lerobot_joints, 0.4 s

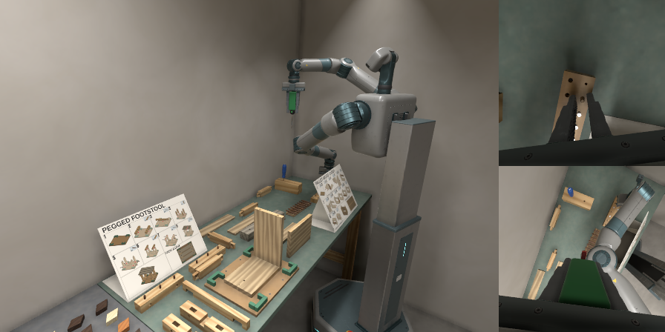R joints 123 -7 -98 75 -56 89 -46, 526 168 617, 0 -1 -100, -82 -57 1, 42. L joints 60 -7 -105 73 63 -72 39, 480 -156 49, 1 0 -100, -75 -66 -1, 20. Torso joints 929. Base. Camera -779 1351 823, 79 -53 -31, -55 -83 1
{"right_j1.pos": 122.8, "right_j2.pos": -6.9, "right_j3.pos": -97.7, "right_j4.pos": 74.5, "right_j5.pos": -55.9, "right_j6.pos": 88.9, "right_j7.pos": -45.9, "right_grip.pos": 33, "left_j1.pos": 59.9, "left_j2.pos": -6.7, "left_j3.pos": -104.7, "left_j4.pos": 72.6, "left_j5.pos": 62.8, "left_j6.pos": -72.3, "left_j7.pos": 38.9, "left_grip.pos": 15, "t1.pos": 929.4, "forward.pos": 0.0, "left.pos": 0.0, "turn_left.pos": 0.0}

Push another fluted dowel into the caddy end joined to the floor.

{"right_j1.pos": 122.8, "right_j2.pos": -6.9, "right_j3.pos": -97.7, "right_j4.pos": 74.5, "right_j5.pos": -55.8, "right_j6.pos": 88.9, "right_j7.pos": -45.9, "right_grip.pos": 25, "left_j1.pos": 59.8, "left_j2.pos": -6.7, "left_j3.pos": -104.7, "left_j4.pos": 72.4, "left_j5.pos": 62.7, "left_j6.pos": -72.2, "left_j7.pos": 38.8, "left_grip.pos": 0, "t1.pos": 929.5, "forward.pos": 0.0, "left.pos": -0.2, "turn_left.pos": 0.0}
